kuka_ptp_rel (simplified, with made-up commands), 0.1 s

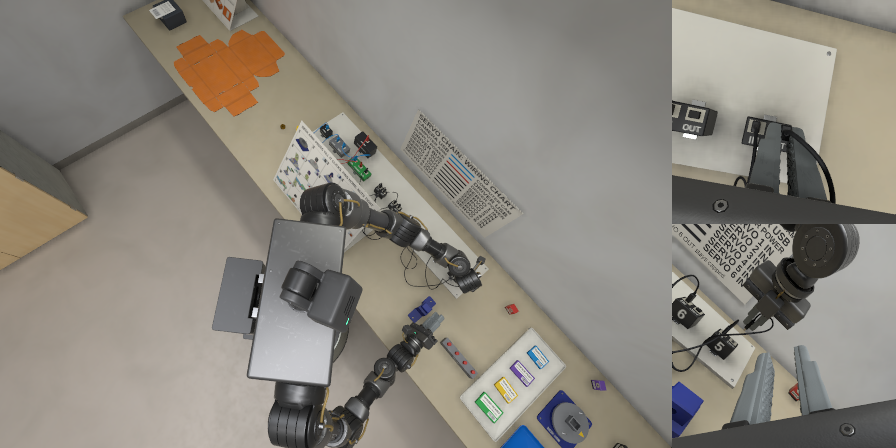R joints 20 15 -63 78 11 11 -32, 538 46 970, 65 76 0, 40 -34 85, 20. L joints 43 10 -43 53 -27 -74 102, 677 241 897, 33 33 -88, 70 -71 0, 8. Torso joints 929. Base. Camera 87 -95 2284, 2 33 -94, 99 11 6

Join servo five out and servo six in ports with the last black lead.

L: PTP_REL {A1 0.09, A2 -0.23, A3 -0.74, A4 -1.19, A5 0.80, A6 1.04, A7 -0.18}
L: GRIP(0.0)
